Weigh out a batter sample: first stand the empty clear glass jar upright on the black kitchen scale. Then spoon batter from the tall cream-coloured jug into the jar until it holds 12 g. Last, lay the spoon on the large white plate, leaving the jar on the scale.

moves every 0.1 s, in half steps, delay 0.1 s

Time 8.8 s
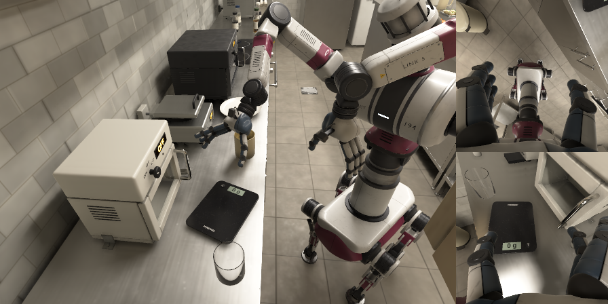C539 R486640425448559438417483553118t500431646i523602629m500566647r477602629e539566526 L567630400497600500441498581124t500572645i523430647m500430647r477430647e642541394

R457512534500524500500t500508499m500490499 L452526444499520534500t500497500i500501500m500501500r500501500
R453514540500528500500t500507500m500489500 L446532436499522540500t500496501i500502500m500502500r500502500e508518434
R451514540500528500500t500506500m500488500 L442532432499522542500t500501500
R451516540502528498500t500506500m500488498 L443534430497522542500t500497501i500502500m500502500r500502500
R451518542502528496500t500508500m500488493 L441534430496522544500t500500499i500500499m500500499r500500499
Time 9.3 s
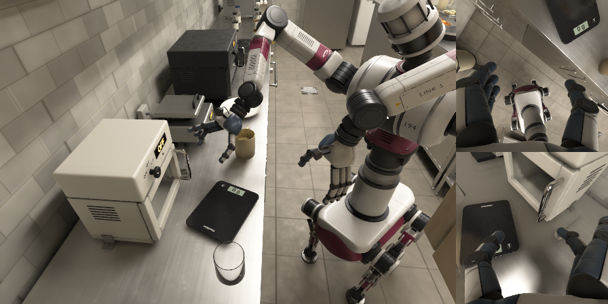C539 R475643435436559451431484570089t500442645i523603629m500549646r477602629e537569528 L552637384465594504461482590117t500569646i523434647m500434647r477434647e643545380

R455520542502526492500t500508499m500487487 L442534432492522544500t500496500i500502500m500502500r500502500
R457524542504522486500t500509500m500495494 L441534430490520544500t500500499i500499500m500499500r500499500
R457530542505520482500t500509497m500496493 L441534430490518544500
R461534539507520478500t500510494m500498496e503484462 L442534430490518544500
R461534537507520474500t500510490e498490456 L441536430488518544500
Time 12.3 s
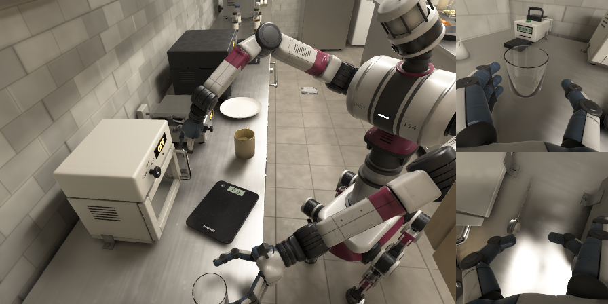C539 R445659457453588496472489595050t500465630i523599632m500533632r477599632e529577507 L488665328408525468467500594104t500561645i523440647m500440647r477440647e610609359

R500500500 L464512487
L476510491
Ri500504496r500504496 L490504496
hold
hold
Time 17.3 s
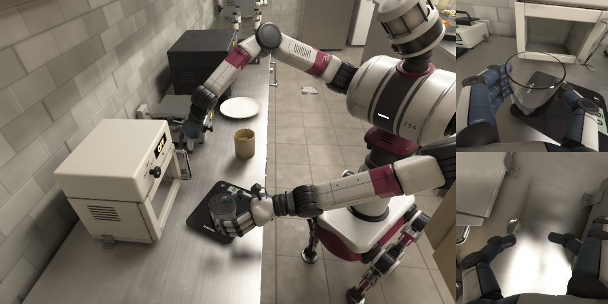C539 R445659457453588496472489595050t500465630i523600632m500533632r477600632e529577507 L488655377404526511511500599073t500548645i523459647m500457647r477458647e612600359

L507506580502522502500
L506504562500518500500
L503502542500512500500
L501502520
L500500506
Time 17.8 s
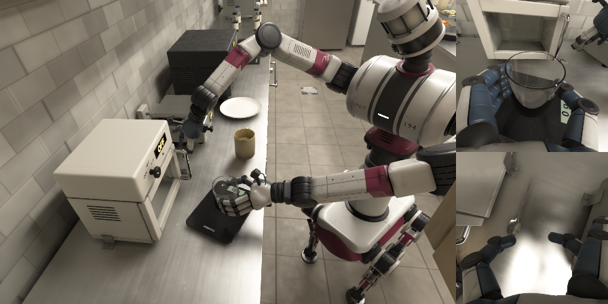C539 R445659457453588496472489595050t500465630i523600632m500533632r477600632e529577507 L489656395407525526526500596073t500548645i523459647m500457647r477458647e611604359

L500498500
hold
L500502500
L500514500
L500526500
L500526500
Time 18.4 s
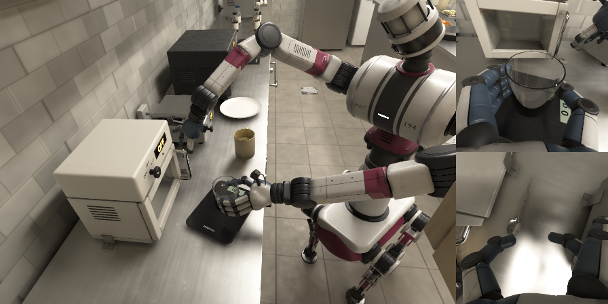C539 R445659457453588496472489595050t500465630i523600632m500533632r477600632e529577507 L489658395407525526527500596073t500548645i523459647m500457647r477458647e611606359

L502520500
L502512500
L500512500
hold
hold
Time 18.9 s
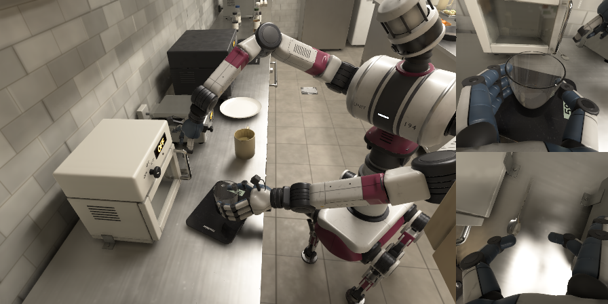C539 R445659457453588496472489595050t500465630i523600632m500533632r477600632e529577507 L489663395407524526527500596073t500548645i523459647m500457647r477458647e610610358

hold
Lt500489500i500506500m500507500r500507500
Lt500501500i500500501m500500501r500501500
Lt500502500i500499500m500499500r500499500
L500502500t500502500i500498500m500498500r500497500
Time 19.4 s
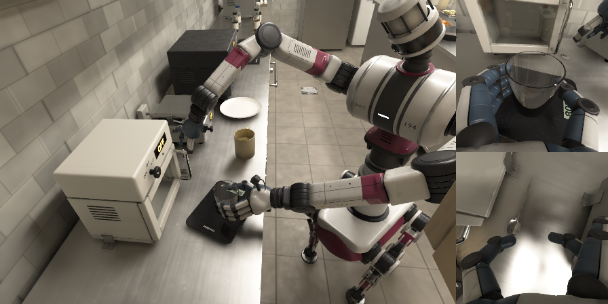C539 R445659457453588496472489595050t500465630i523600632m500533632r477600632e529577507 L489663395407525526527500596075t500549645i523458647m500456647r477457647e610610358

Lt500503500i500496499m500496499r500496500
Lt500507500i500489500m500491500r500491500
Lt500513500i500484500m500485500r500485500
Lt500510500m500488500
hold
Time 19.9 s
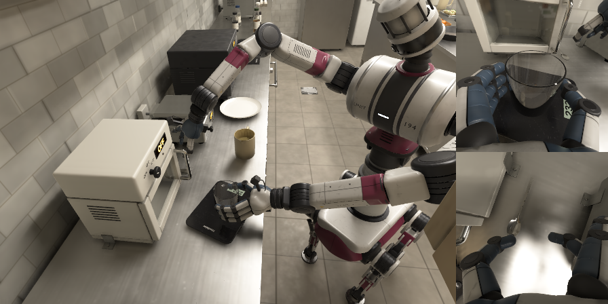C539 R445659457453588496472489595050t500465630i523600632m500533632r477600632e529577507 L489663395407525526527500596097t500558645i523445647m500444647r477444647e610610358

Li500497499
Lt500501500
hold
hold
hold
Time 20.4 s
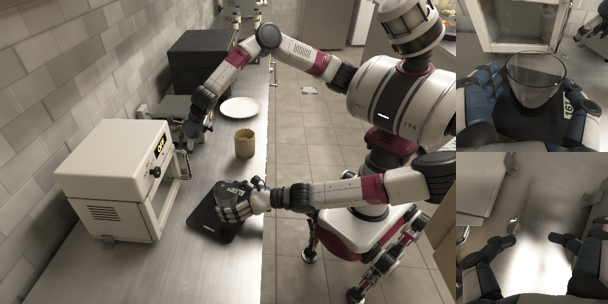C539 R445659457453588496472489595050t500465630i523600632m500533632r477600632e529577507 L489663395407525526527500596104t500562645i523440646m500440647r477440647e610610358

hold
hold
L522494493t500504500i500495500m500495500r500495500
L546486488
L569476482e541444465
L581470479t500502500e553438460
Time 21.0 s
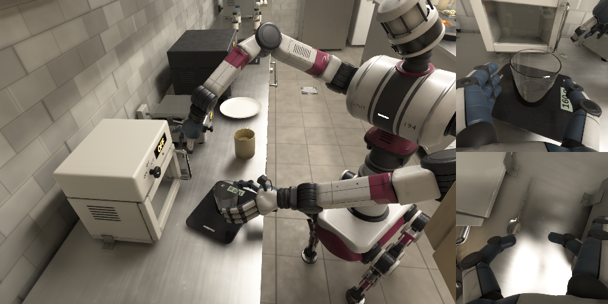C539 R445659457453588496472489595050t500465630i523600632m500533632r477600632e529577507 L496661393406524526526500596112t500565645i523436647m500436647r477436647e613606356

L587466481500502500500e563440458
L586462489500504500500
L569472524500512500500
L546486562500522498500
L521502587500526498500
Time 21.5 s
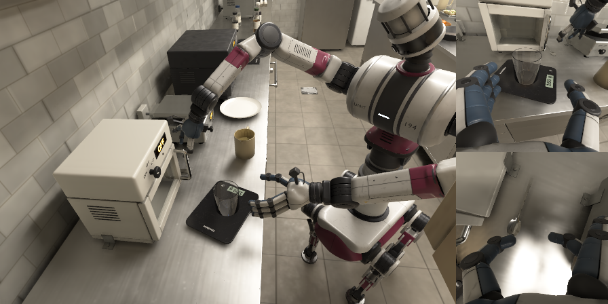C539 R446659457453588496472489595050t500465630i523600632m500533632r477600632e529577507 L516653393408524531532500595114t500567645i523435646m500436647r477435647e627592346

R498500500 L507508596500526498500
L502510600500528500500
L499510598500528500500
L499512596500526500500
L499512598500526500500
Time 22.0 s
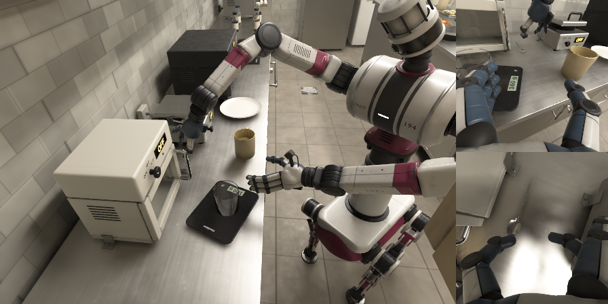C539 R445659457453588496472489595050t500465630i523600632m500533632r477600632e529577507 L519655419418526552553500585114t500567645i523435646m500436647r477435647e622598348

L502512600500528500500e469552519
L501510596502526502500
L499510594502526502500
L499510590502524502500
L500508568500518500500
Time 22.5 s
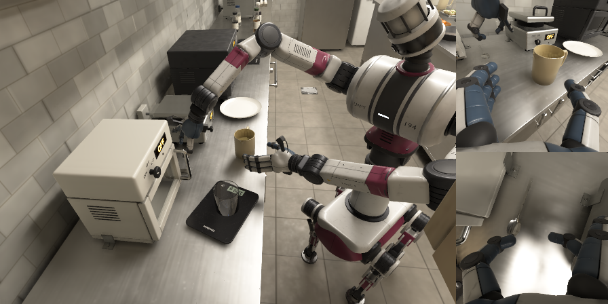C539 R445659457453588496472489595050t500465630i523600632m500533632r477600632e529577507 L519658446433525570572500569114t500567645i523435646m500436647r477435647e614613354

L502506544500512500500
L501502522
hold
hold
hold
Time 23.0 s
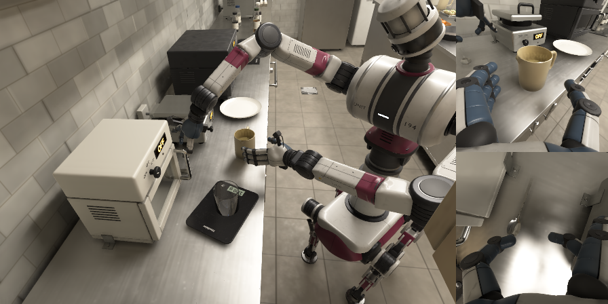C539 R445659457453588496472489595050t500465630i523600632m500533632r477600632e529577507 L519659454438525575577500564114t500567645i523435646m500436647r477435647e612629357

Rt500498503m500504506 L487510518t500495500i500505500m500503500r500503500
Rt500493510m500512514 L473520537m500504500r500504500
Rt500487514 L466524547r500504500
Rm500507507 L464524547t500494501i500502501
L466522543t500499500i500500501
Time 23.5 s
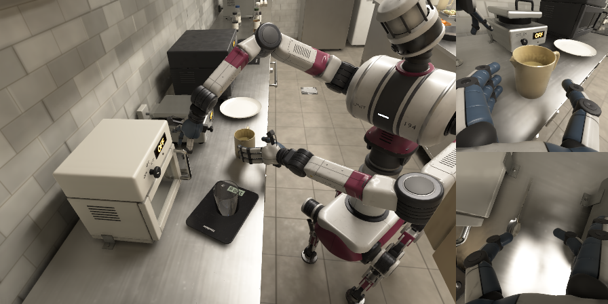C539 R445659457453588496472489595071t500456642i523600632m500545645r477600632e529577507 L514663462438525575577500564105t500562645i523440646m500439647r477439647e608633363

L467518539t500497501i500503500m500502500r500502500
L471514533t500490502i500507501m500507501r500506501
L477512527t500498500i500501500m500501500r500501500
L485506517t500503499i500497500m500498500r500498500
L494504506500500500500i500496499m500497499r500497499
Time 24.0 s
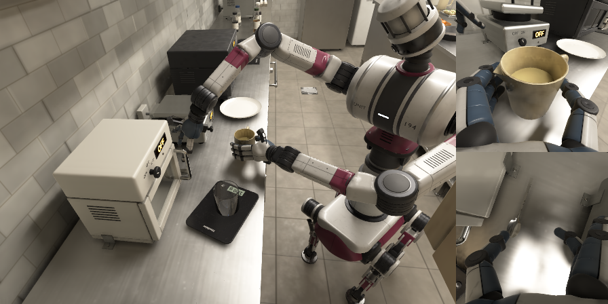C539 R445659457453588496472489595077t500451645i523600632m500546646r477600632e529577507 L507667471438524575577500564096t500556646i523444647m500443647r477442647e604642376

Rt500501500
hold
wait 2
Lt500494500i500505500m500505500r500505500
hold
Li500505500m500505500r500506500
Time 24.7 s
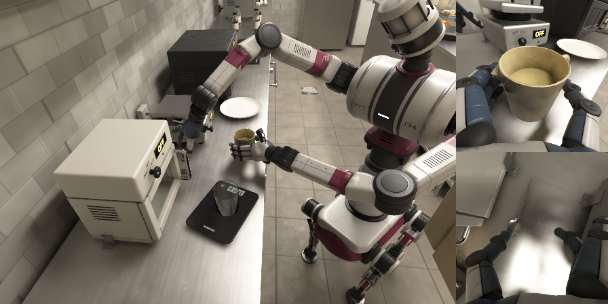C539 R445659457453588496472489595076t500452645i523600632m500546646r477600632e529577507 L506667471438524575577500564098t500559645i523443647m500443646r477442646e603643377

Li500505500m500505500r500506500
Li500505500m500505500r500506500
Lt500498500i500505500m500505500r500506500
Lt500497499i500505500m500505500r500506500
Lt500496499i500505500m500506500r500506500
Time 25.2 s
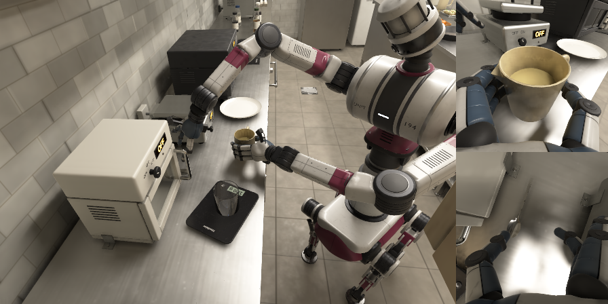C539 R445659457453588496472489595076t500452645i523600632m500546646r477600632e529577507 L506667471438524575577500564087t500555645i523450646m500450646r477451646e603643377

Lt500496500i500505500m500505500r500505500
Lt500496500i500505500m500505500r500500501
Lt500496500i500505500m500501500
Lt500501500i500501500
Lt500490500i500505500m500506500r500506499
Lt500479499i500510500m500512500r500512499
Lt500471497i500515499m500516499r500515499
hold
Lt500471496i500516499m500517499r500516499
hold
Li500516498
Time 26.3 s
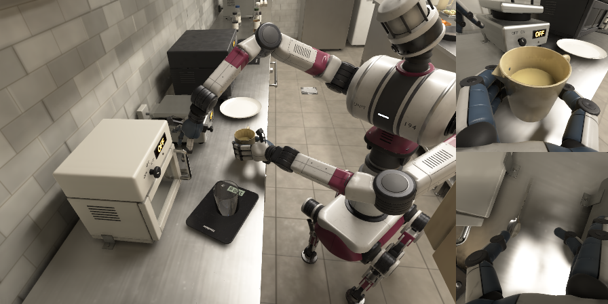C539 R445659457453588496472489595076t500452645i523600632m500546646r477600632e529577507 L506667471438524575577500564076t500549645i523457647m500456647r477455647e603643377

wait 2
L500480500
L500460496e494468486
L505446478e501460470
L514450455e514462453
L522466429500498502500e532484441
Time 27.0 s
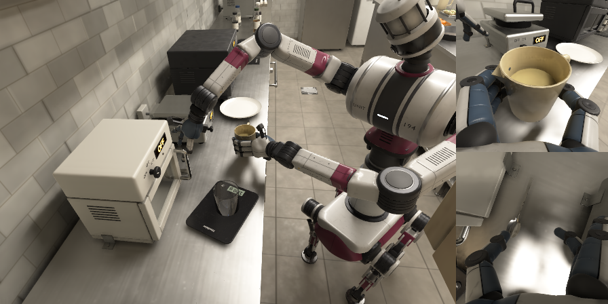C539 R445659457453588496472489595076t500452645i523600632m500546646r477600632e528578507 L507659468438524575577500564076t500549645i523457647m500456647r477455647e603638374

R502500500 L527488415e546514434
L527500407500498500500e552530436
L527500405
L527500407502498500500
L529500407
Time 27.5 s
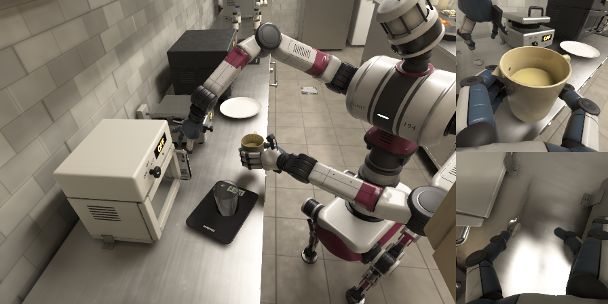C539 R445659457453588496472489595076t500452645i523600632m500546646r477600632e529577507 L513657445437525573576501565076t500549645i523457647m500456647r477455647e614639358

L527500407500498500500
R500502500 L527502405500498500500e557528462
R498508502 L525500407500498500500e557530468
R496516502 L523502405500498500500
R494520502 L517500405
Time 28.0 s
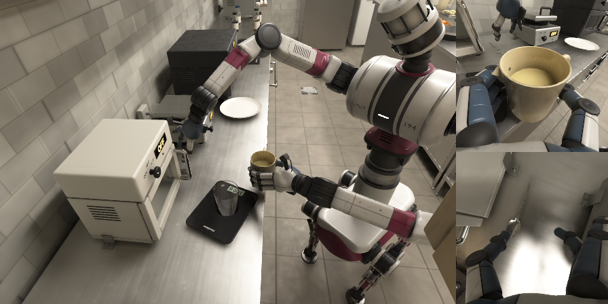C539 R445660457453588496472489595076t500452645i523600632m500546646r477600632e528578507 L520657419435524572574500567076t500549645i523457647m500456647r477455647e629646346

R494522502502502502500 L509502404500498500500
R494520502 L497500404
R494520500 L489500404500496500500e510512500
R492522502502500500500 L483500405
R492520502 L481500407
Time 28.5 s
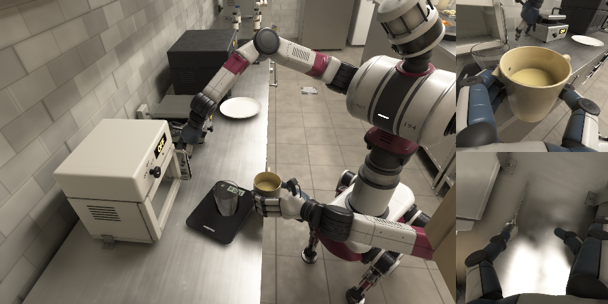C539 R443666458452588497473488596076t500452645i523600632m500546646r477600632e527581505 L520658394434525571573500568076t500549645i523457647m500456647r477455647e637650342

R494520502 L481500415500498500500
R494520502502500502500 L483500429500496500500
R494518502 L488498446
R496516500 L493498462500498500500
L497500482
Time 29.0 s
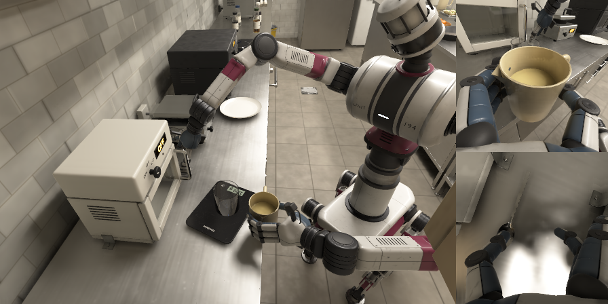C539 R441671458451587499473486595076t500452645i523600632m500546646r477600632e526584503 L515658374432524570572500570076t500549645i523457647m500456647r477455647e634648343

hold
L500498500
hold
hold
R500506502
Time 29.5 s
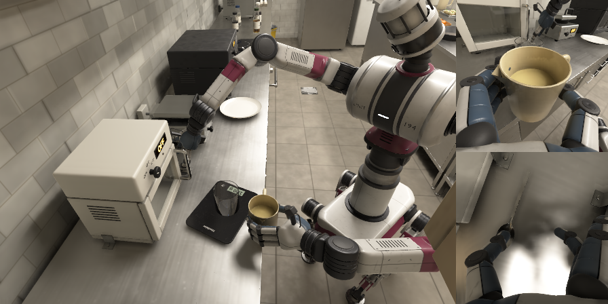C539 R441672458451587499473486595076t500452645i523600632m500546646r477600632e525585503 L515659373432524569572500570076t500549645i523457647m500456647r477455647e633647344

R500510502
R500512500
R500512500
R500512502
hold
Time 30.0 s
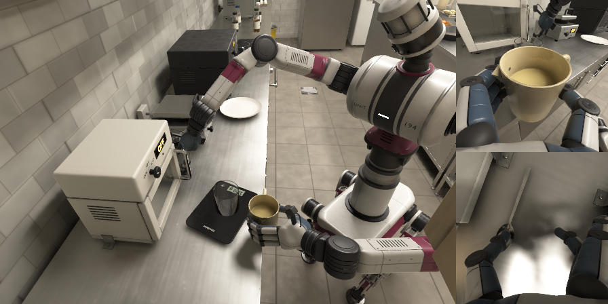C539 R441673458451587498473487596076t500453645i523600632m500546646r477600632e525586503 L515658373432524569572500570076t500549645i523457647m500456647r477455647e633647344

hold
hold
R508508504t500499500
R516504503
R532504503
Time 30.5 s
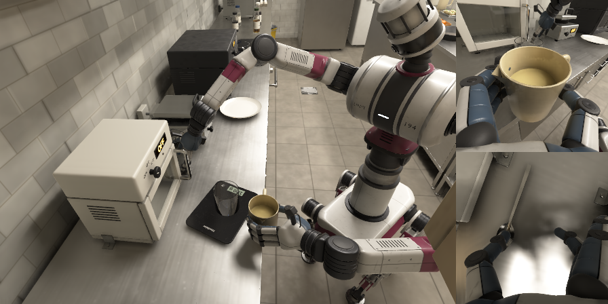C539 R442673458451587497473488596076t500452645i523600632m500546646r477600632e525585504 L515659373432524569572500570076t500549645i523457647m500456647r477455647e633647344

R546504502e516466497
R556504504e522456495
R560502504
R562500502
R564500502
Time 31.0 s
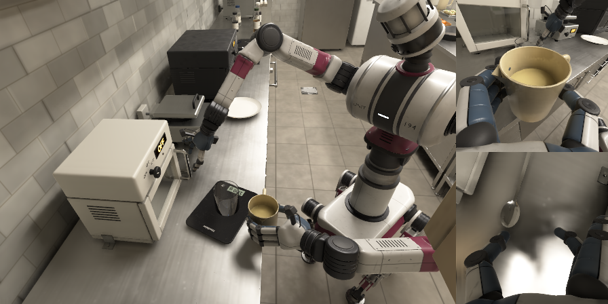C539 R455673458451587498473487595076t500452645i523600632m500546646r477600632e529576503 L515658373432524569572500570076t500549645i523457647m500456647r477455647e633647344

R562500502
R562500502
R560500502
R558500502
R548500500
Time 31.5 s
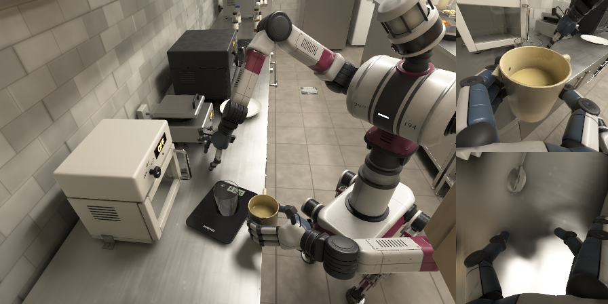C539 R471673459451587498473487595076t500452645i523600632m500546646r477600632e536566502 L515658373432524569572500570076t500549645i523457647m500456647r477455647e633647344

R534500501
R516500501
R506502502
hold
hold
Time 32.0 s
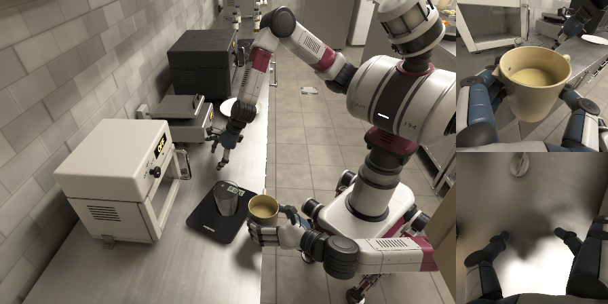C539 R477674459451587499473486595076t500452645i523600632m500546646r477600632e538563501 L515659373432524569572500570076t500549645i523457647m500456647r477455647e633647344

Rt500510500i500502498m500490500r500502498
Rt500519501m500490501
Rt500518501m500490501
Rt500517500m500491501
Rt500517499m500490500
Rm500490500
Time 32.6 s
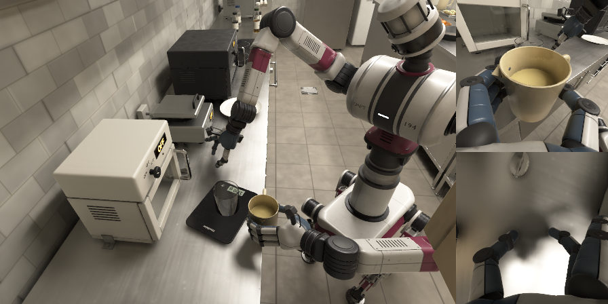C539 R477674459451587499473486595048t500469646i523598633m500535647r477598633e538563501 L515659373432524569572500570076t500549645i523457647m500456647r477455647e633647344

Rm500490500
Rm500490500
Rm500491499
hold
hold
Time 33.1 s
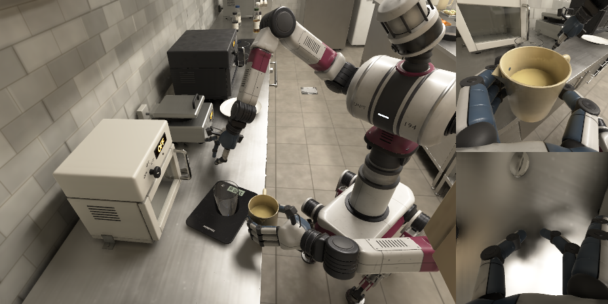C539 R477674459451587499473486595021t500482645i523598633m500520647r477598633e538563501 L515659373432524569572500570076t500549645i523457647m500456647r477455647e633647344

R484488499
R464478497m500499500
R444476492498500498500
R429482484494502496500
R419492477492506496500
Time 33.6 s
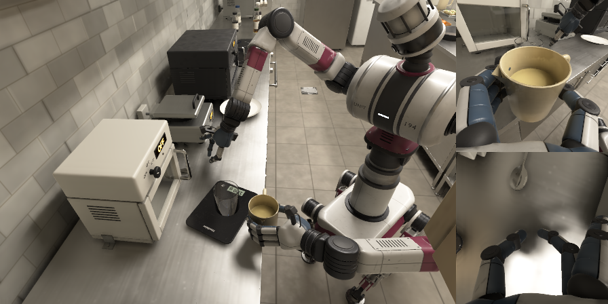C539 R471670458452588498473487595017t500482645i523598633m500517646r477598633e537565503 L515658373432524569572500570076t500549645i523457647m500456647r477455647e633647344

R417500471490506496500
R417504467490506496500
R419504471490506496500
R425506479492504496500
R433508486494502498500
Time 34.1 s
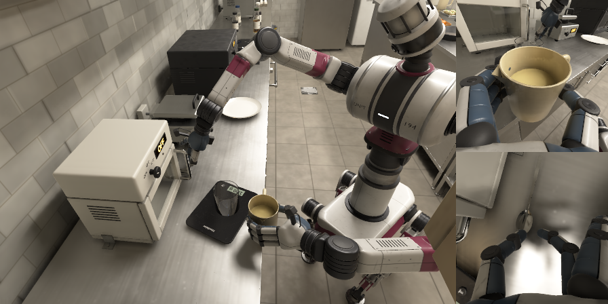C539 R449670451456590494478496597017t500482645i523598633m500516646r477598633e527581502 L515659373432524569571500570076t500549645i523457647m500456647r477455647e633647344

R446508494
R462506497
R480502501
hold
hold
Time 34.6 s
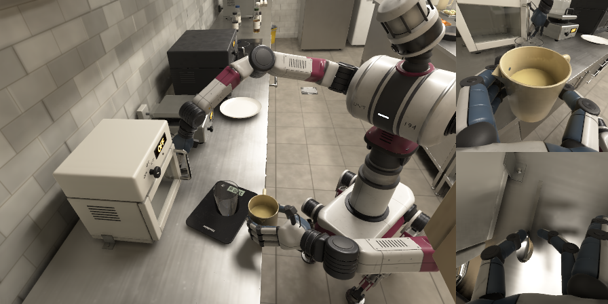C539 R436672449457590492479499598017t500482645i523598633m500516646r477598633e523594498 L515659373432524569572500570076t500549645i523457647m500456647r477455647e633647344

hold
R502508494504502502500
R504518490506502502500
R504520492506500502500
R500516498
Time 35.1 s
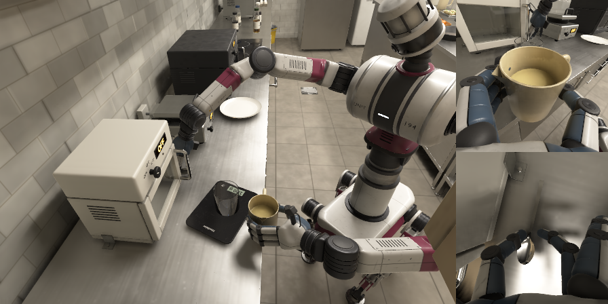C539 R437673448456590494479496598017t500482645i523598633m500516646r477598633e523594495 L515659373432524569572500570076t500549645i523457647m500456647r477455647e633647344

hold
R500502500
hold
Rt500500501
R502500502t500499501
R510502500500500498500
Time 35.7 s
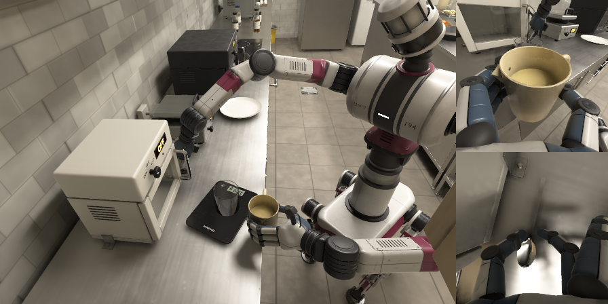C539 R437675448456590495479495598016t500482645i523598633m500516646r477598633e523595494 L515659373432524569572500570076t500549645i523457647m500456647r477455647e633647344

R522502499
R534502501502504494500t500498501
R544502502502506490500e508472502
R554502500501508484500t500497500
R562502500501512480500
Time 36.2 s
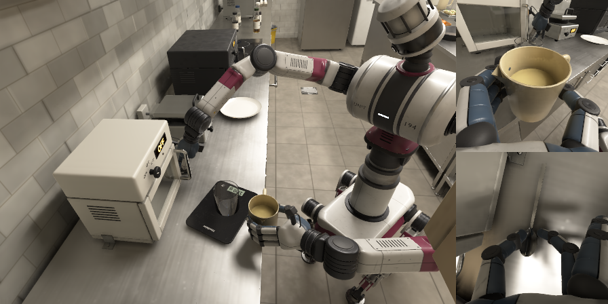C539 R443675448459591496482496598017t500482645i523598633m500516646r477598633e524591496 L515659373432524569572500570076t500549645i523457647m500456647r477455647e633647344

R564502500503514476500
R564502500503514476500t500499500
R564502500503512476500
R564500500503512476500t500501500
R562500500501514476500t500502500
